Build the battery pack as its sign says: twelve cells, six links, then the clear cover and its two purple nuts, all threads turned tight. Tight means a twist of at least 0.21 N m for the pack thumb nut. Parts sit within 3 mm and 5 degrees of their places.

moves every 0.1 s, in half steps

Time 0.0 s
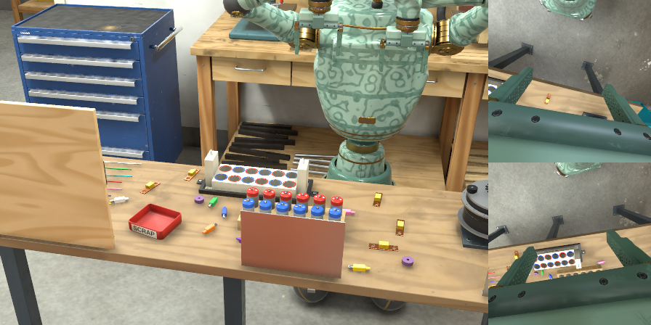C529 R554647676500600501599500484110e494615711 L618660673500600500599500484110e690604674

hold
R500492502 L500492502e499486508
R501476504e504472512 L501478504e499462520
R501460506498500500500e505452517 L501460504498500500500e499444529
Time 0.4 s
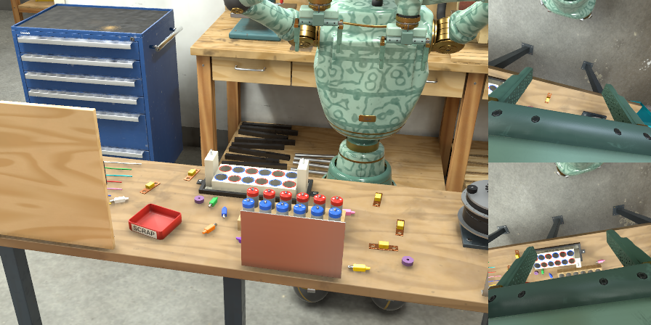C529 R554644677500600501599500484110e495612712 L618657674500600500599500484110e690600677

R501452506e507446519 L501452504e498440527
R500458502e506450513 L500456502e498446523
R499470496e506460509 L500470498e498456514
R499486494502500500500e503478504 L499486496502500500500e497476507
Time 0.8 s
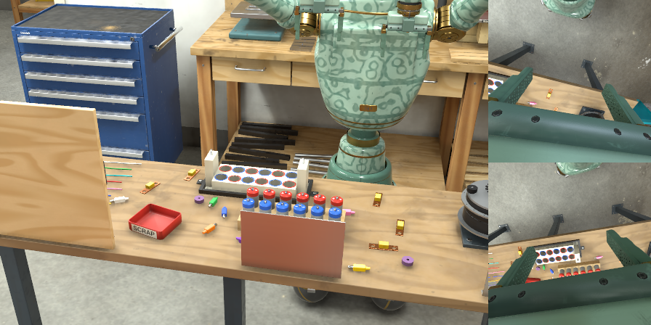C529 R554636677499600500599501484110e496601715 L618649674500600500599500484110e689589681

Re502494500 Le498492502
hold
L500498500
hold
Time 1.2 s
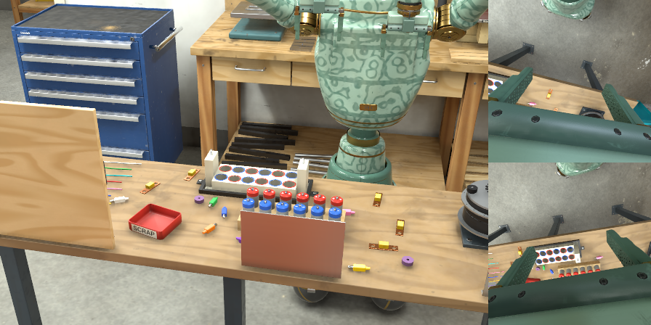C529 R553636676500600501599501484110e496601715 L618649673500600500599500484110e689588682

hold
B501499500
B503496500
R500500500 B506492499
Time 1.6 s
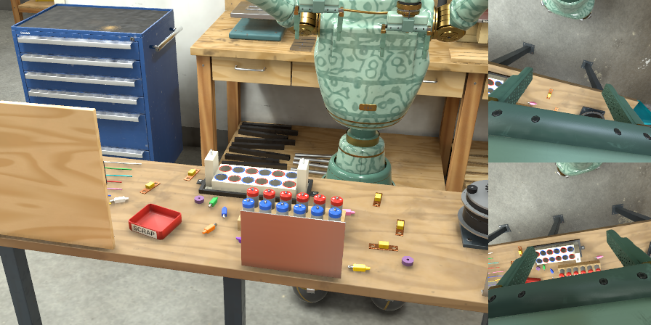C529 R553636676499600501599501484110e495601715 L617649673500600500599500484110e688588681

B509489499
B512487498
B515484498
B517481498
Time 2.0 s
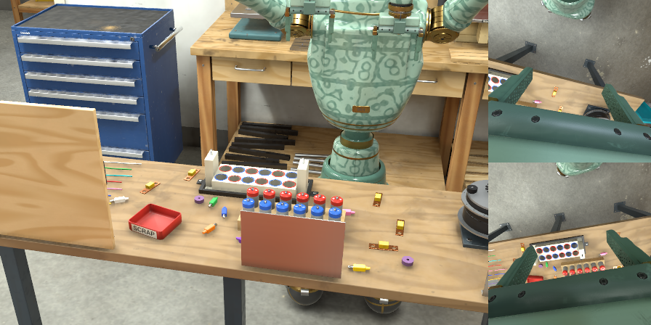C529 R545636672499600501599501483110e489601712 L609649668500600500599500483110e681588677

B519478498
B521475497
B522473497
B524472497
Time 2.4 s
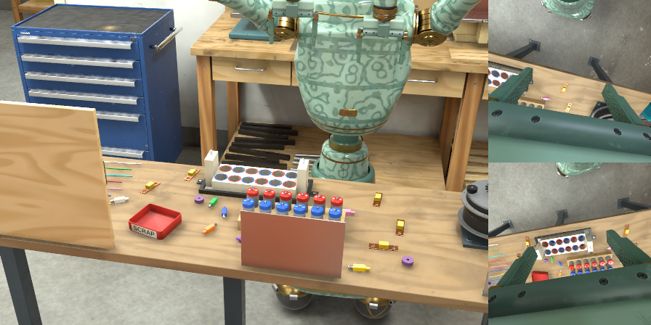C529 R532636665500600501598501482110e477601706 L596649661500600500598500483110e669588669

B526470497
B527469497
B528468497
B528467496
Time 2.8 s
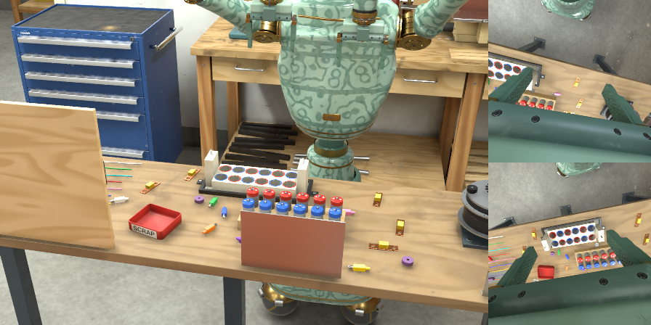C529 R516636656500600501598501481110e461601698 L580649652500600500598500482110e653588660

B528466496
B529466496
B529466496
B528467497
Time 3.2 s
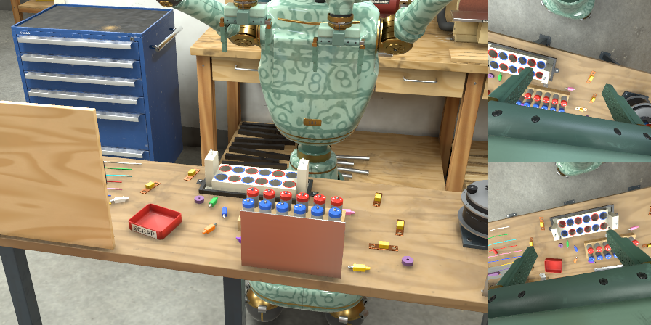C529 R498636648500600501598501480110e444601690 L562649642501600500598500481110e636588649

B528468497
B527469497
B525470496
B523472497
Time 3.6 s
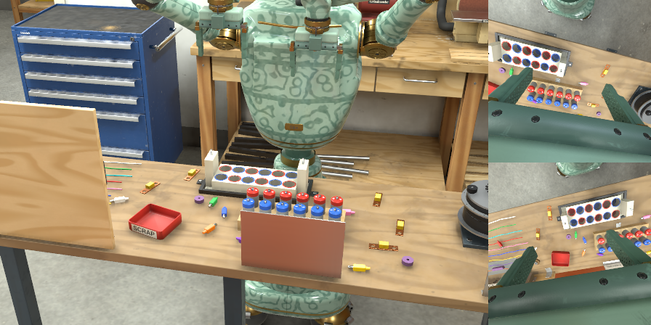C529 R482636640500600501598501479110e428601682 L546649634501600500598499480110e620588640

B522474497
B521477498
B519479498
B516481498
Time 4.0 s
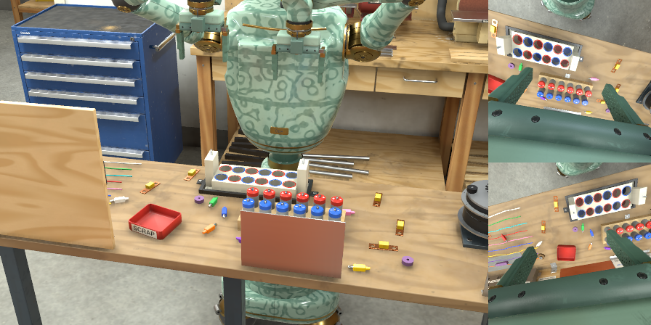C529 R470636634500600501598501479110e416601676 L534649627501600500598500479110e607588633

B513484498
B511487498
B508490499
B506494500
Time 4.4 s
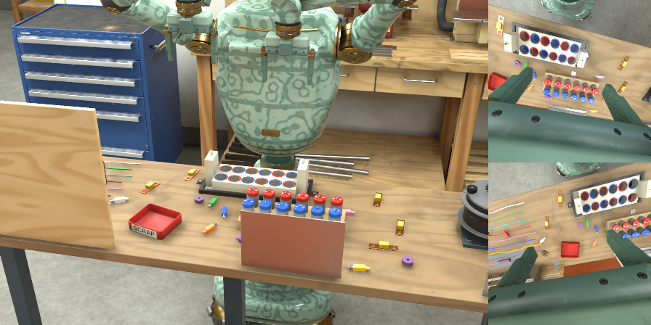C529 R464636631500600501598500478110e409601673 L527649624501600500598499479110e600588629

B503497500
hold
hold
hold
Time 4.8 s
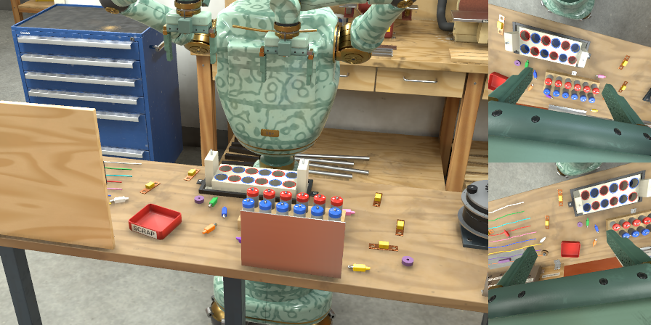C529 R463636631500600501598501478110e408601673 L527649624501600500598500479110e599588628

hold
R496502501 L498504498500504500460
R481520507500508500500 L490524485500520500460
R460540515500516500500 L479550469500540500460
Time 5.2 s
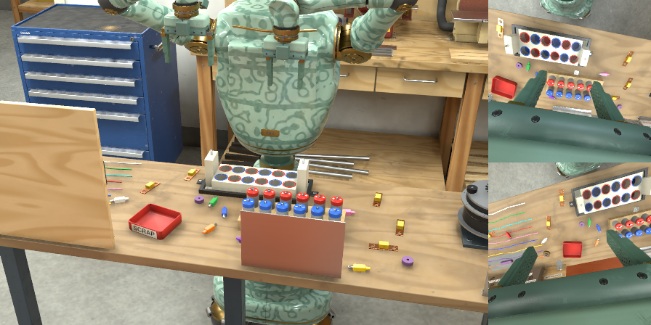C529 R462637631499600501597501476110e407602674 L527651623500600500596500473070e598589626

R434562521500522500500 L466578451500560500473
R421576525500526500500 L460594438500574500500
R416580530500528500500 L457600436498582500500
R416580530500530500500 L457602436498582502500
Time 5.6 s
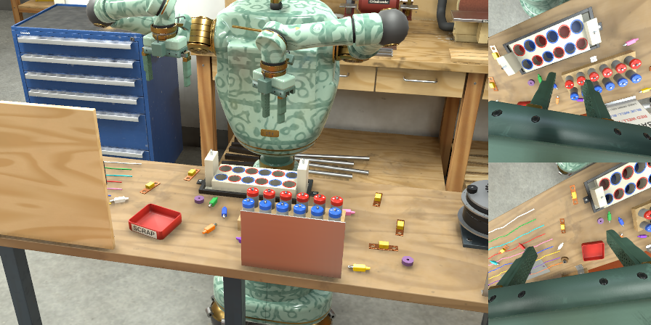C529 R444655637500600500590500456110e395614685 L517672609501600500564500424043e590608613

R418580529500530500500 L457600436498582502500
R418582529500528502500 L457602434498582500500
R416582530500528502500 L457602434498582500500
R415580528500530500500 L459598436498580502500
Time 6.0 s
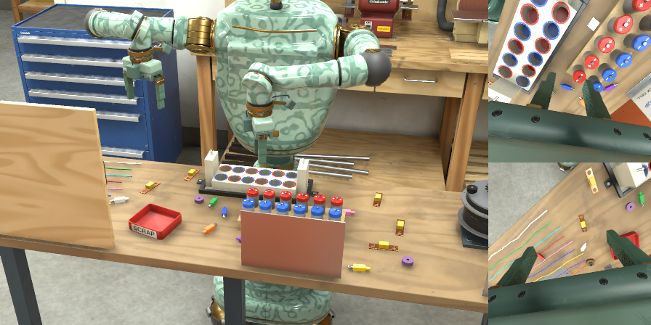C529 R426673643500600501578500438110e388628701 L508694595501600501509501400043e580631606

R418580529500530500500 L467584447498568502500
R419578527500528502500 L475564459496550503500
R431566523500524502500 L486534478496528501500
R450548518500518502500 L495510493
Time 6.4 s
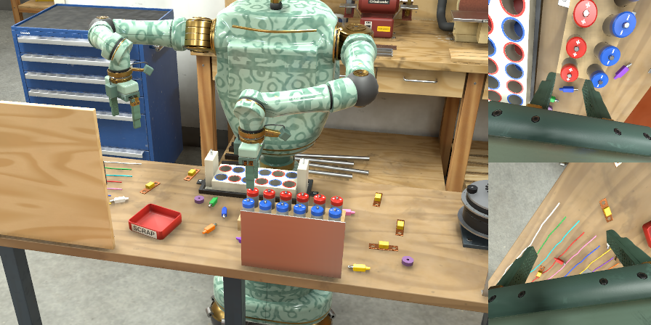C529 R410688648500600501565500424110e386638716 L504706588501600500478500402043e574646606

R473524510
R492506503
R500500500500500500500
hold
L500498500
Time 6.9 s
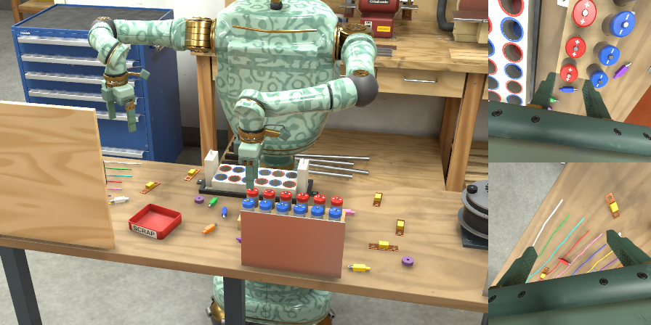C529 R408691649500600501563501423110e387640718 L504706588501600500479500402043e574646606

hold
R502496500
L500496500
hold
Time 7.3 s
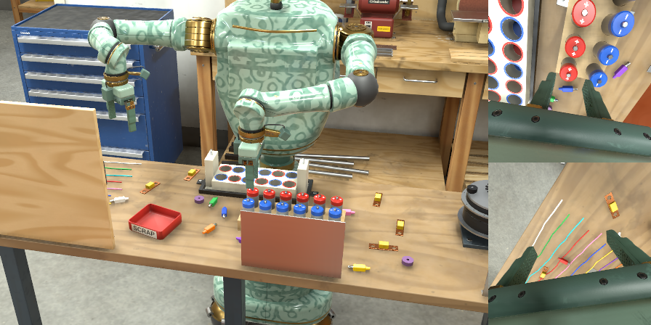C529 R408690649500600501563501423110e387640718 L504705588501600499479500402043e573645606

R500498502 L500498500
hold
hold
L503516504502500502500
L503534506
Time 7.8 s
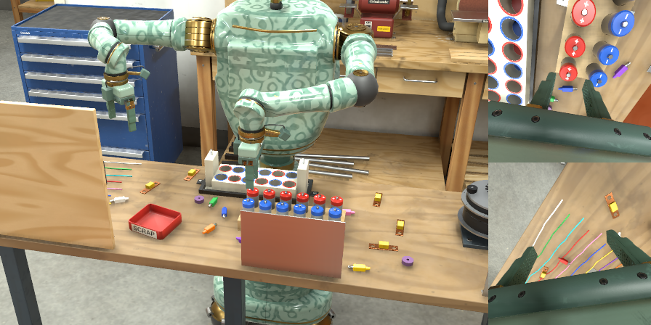C529 R408690649500600501563501423110e387640718 L504707588500600500479500402043e574646606

L503542504
L502540502
L500528502
L500516500500502500460
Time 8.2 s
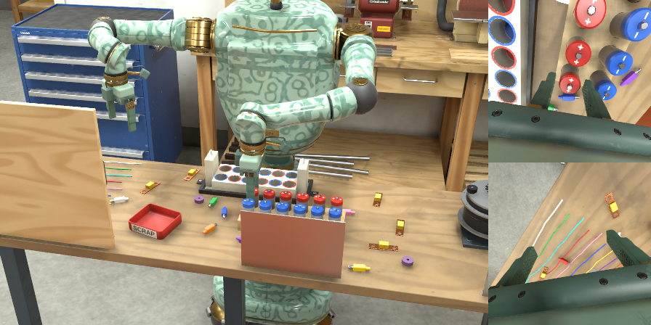C529 R408690649500600501563501423110e387640718 L504715589500600501479501402043e574651607

L500506500500502500460
L500502502500500500469
hold
L500496502
L502468502
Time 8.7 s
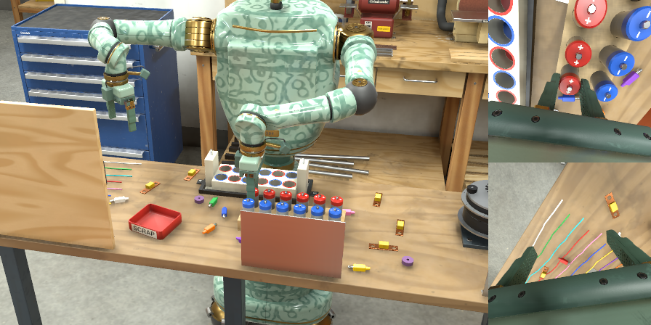C529 R408690649500600501563501423110e387640718 L504715589500600501478501402031e574652607

L502434500
L500418502
L496422511
L482436541
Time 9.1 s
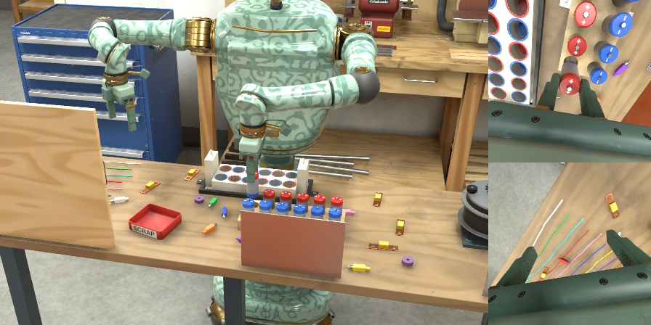C529 R408690649500600501563501423110e387640718 L504701589500600501478501402031e574642606

L470450576
L458458602
L452462617
L449468624
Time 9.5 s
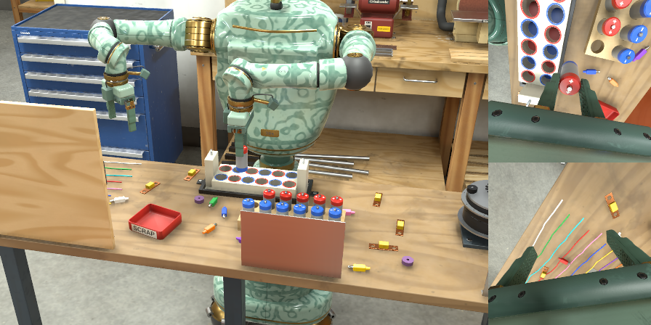C529 R408690649500600501563501423110e387640718 L496691609500600500478500402031e568633607

L451474621
L455484611
L462498591
L477526556
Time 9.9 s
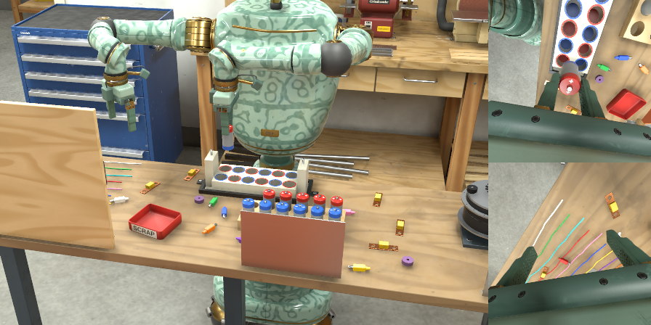C529 R408690649500600501563501423110e387640718 L486688632500600500478500402031e555627612

L492554524e482542501
L499570504e495558495
L500570500
L500544502
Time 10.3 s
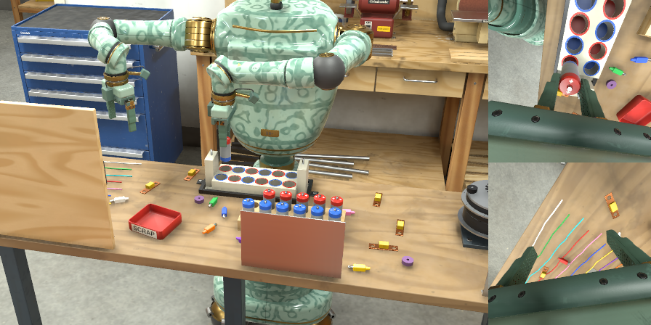C529 R408690649500600501563501423110e387640718 L485701634500600501478501402031e552637611

hold
hold
hold
L500508498
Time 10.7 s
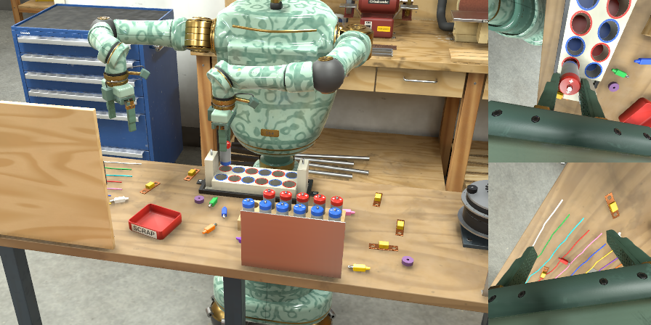C529 R408690649500600501563501423110e387639718 L484703635500600501478501402031e552638612

L500520498
L500528500
L500532500
L500534500
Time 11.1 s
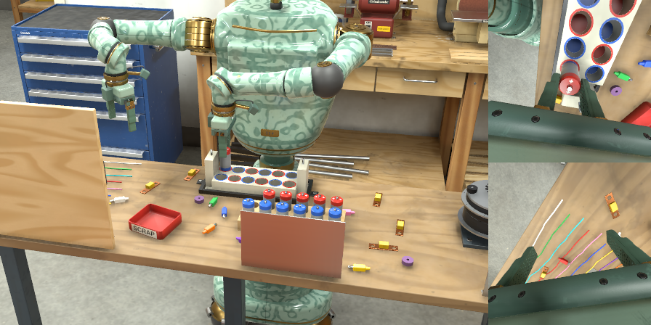C529 R408690649500600501563501423110e387640718 L484709634500600501478501402031e552642612

L500532502
L502524502
L500514500
L500506500
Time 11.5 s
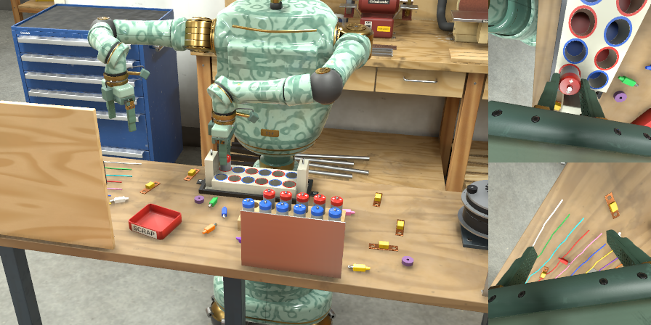C529 R408690649500600501563501423110e387640718 L484714634500600500478500402031e552646612

hold
hold
L502500502500500500510
L502500502500500500507
hold
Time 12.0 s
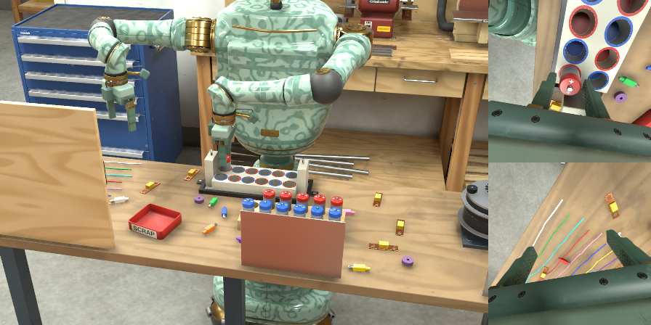C529 R408690649500600501563501423110e387640718 L484715635500600500478500402041e552646612

L500500500
L500484500
L500454502
L503434495
